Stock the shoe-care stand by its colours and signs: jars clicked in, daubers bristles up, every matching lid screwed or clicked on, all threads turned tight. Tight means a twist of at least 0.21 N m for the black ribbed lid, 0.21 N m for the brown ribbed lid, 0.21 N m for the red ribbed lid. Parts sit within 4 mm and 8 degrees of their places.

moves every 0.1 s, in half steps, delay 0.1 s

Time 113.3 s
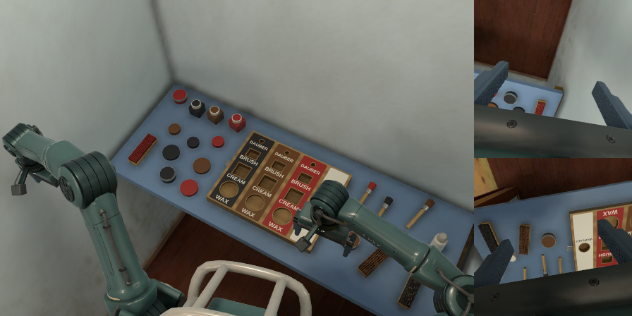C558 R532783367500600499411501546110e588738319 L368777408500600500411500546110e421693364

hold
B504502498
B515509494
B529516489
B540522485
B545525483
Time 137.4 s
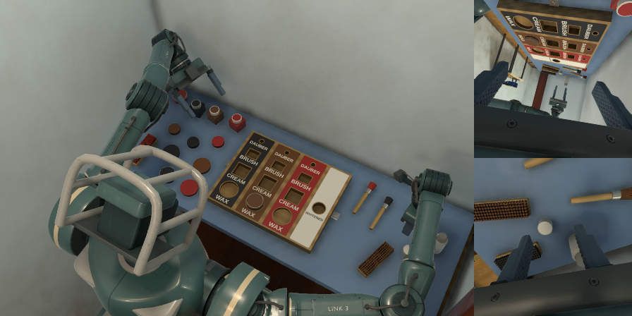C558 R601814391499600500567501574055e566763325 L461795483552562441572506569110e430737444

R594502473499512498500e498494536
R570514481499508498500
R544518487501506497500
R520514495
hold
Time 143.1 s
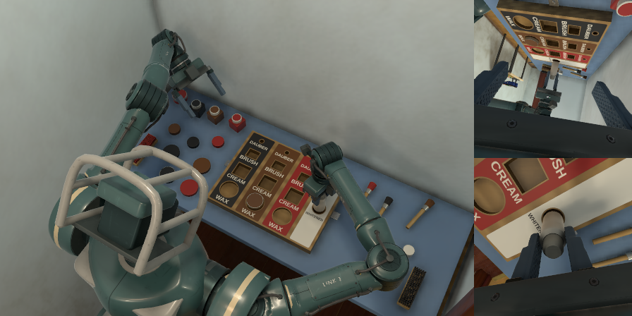C558 R538821417499600499572501569031e563765346 L461795483552562441572506569110e430737444

hold
hold
R500504500
R498508501
R498512501
R500514500
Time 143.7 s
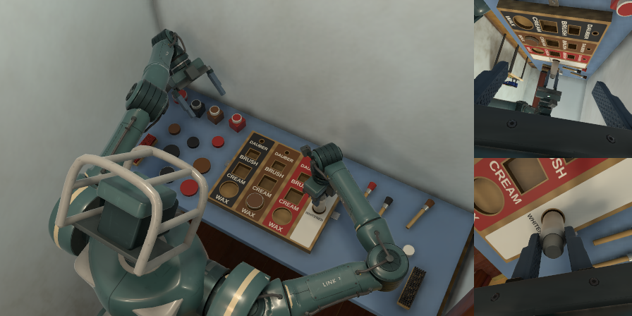C558 R538823417499600499572501569031e563766346 L461795483552562441572506569110e430737444

R500518500
R500522500
R500520500
R500514500
hold
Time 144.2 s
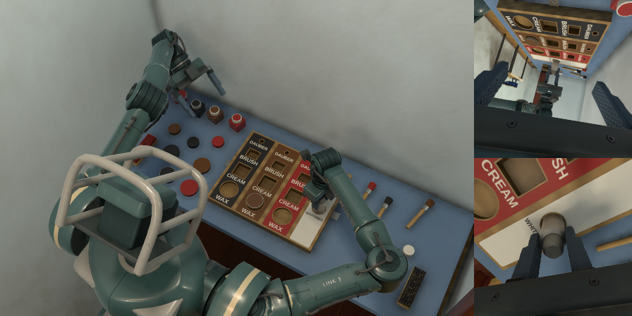C558 R538828417499600499572501569031e563768346 L461795483552562441572506569110e430737444

hold
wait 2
R500502500500498500517
hold
R500500500500500500500
hold
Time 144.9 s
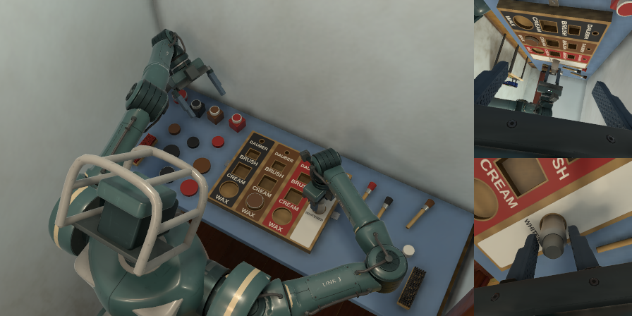C558 R538828417500600499572501570048e563768346 L461795483552562441572506569110e430737444

hold
hold
R500478500
R500456500
R505448497
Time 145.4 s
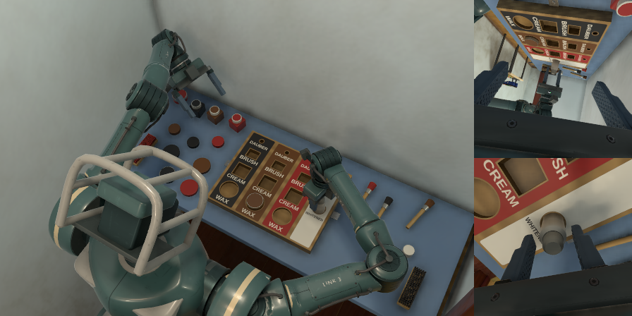C558 R538823417500600499572501569048e563767346 L461795483552562441572506569110e430737444

R514454492
R539472479e507480470
R564490463500500500503
R580504454
R586514453
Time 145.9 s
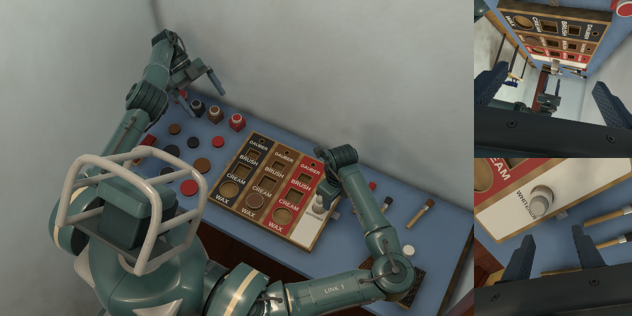C558 R550817409499600499572501569051e565763336 L461795483552562441572506569110e430737444

R588520452
R588522452
R586522453
R585522451
R587522450
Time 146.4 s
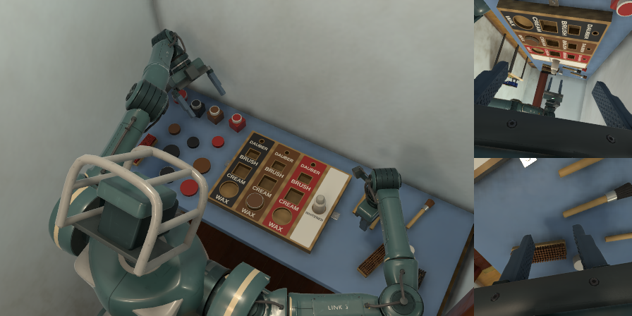C558 R574823396499600499572501569051e566766322 L461795483552562441572506569110e430737444

R586522453
R582528455
R577532458
R554532470e499500491
R531530481
